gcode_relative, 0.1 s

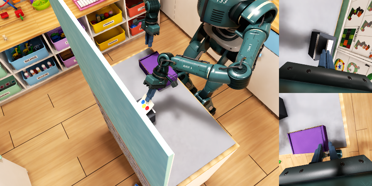R 404 -127 942, 25 17 -95, 2 -98 -17, 20. L 600 175 940, 60 21 -77, 79 1 62, 0. Base. Camera 869 644 1859, -23 -48 -85, -85 52 -6

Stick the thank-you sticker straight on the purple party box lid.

T2 G91 G1 X-2.9 Y-0.7 Z17.5 A-0.3 B0.1 C0.5 S0.0
